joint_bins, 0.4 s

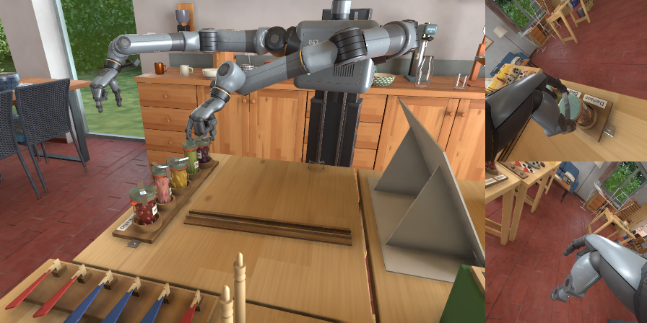R joints 18 90 -19 55 110 -56 -31, 488 -747 168, 0 0 -100, 100 -9 0, 51, tips 17 0 124, 28 92 125, 6 44 75, -13 40 66. L joints 96 -5 -95 69 58 -58 85, 512 -313 110, 0 -1 -100, -91 41 0, 34, tips 13 -15 123, 27 -85 124, 6 -45 64, -14 -43 56. Torso joints 661. Base. Camera 1310 215 458, -82 -40 -41, -43 90 0

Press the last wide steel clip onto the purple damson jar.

128 128 128 128 128 128 128 137 128 128 128 128 128 128 128 128 128 128 128 128 128 129 129 129 128 127 128 52 128 128 128 128 128 128 128 128 128 128 128 128 128 128 128 128
